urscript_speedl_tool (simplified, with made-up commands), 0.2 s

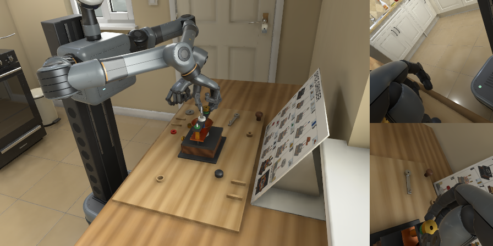R 42 456 854, -6 99 -12, 94 10 33, 18, tips 16 31 123, 25 66 124, 6 65 124, -13 40 61. L -58 559 1091, 0 100 1, 78 -1 63, 30, tips 17 -15 108, 27 -78 109, 6 -44 74, -13 -40 66. Base. Camera 610, -3 52 85, 100 7 0

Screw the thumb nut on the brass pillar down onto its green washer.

right: speedl(in_tool([0.003, 0.004, 0.000, 0.00, 0.01, 1.91]), a=5)
right: rq_move(247)
right: set_thumb([-0.001, -0.019, 0.010])
right: set_index([0.000, 0.010, 0.002])
right: set_middle([0.000, 0.014, 0.003])
right: set_ring([0.000, 0.000, -0.005])
left: speedl(in_tool([0.000, 0.000, 0.000, 0.00, 0.00, 0.00]), a=5)
left: rq_move(175)
left: set_thumb([0.000, 0.000, 0.000])
left: set_index([0.000, 0.000, 0.000])
left: set_middle([0.000, 0.000, 0.000])
left: set_ring([0.000, 0.000, 0.000])
set_base([0.000, 0.000, 0.00])
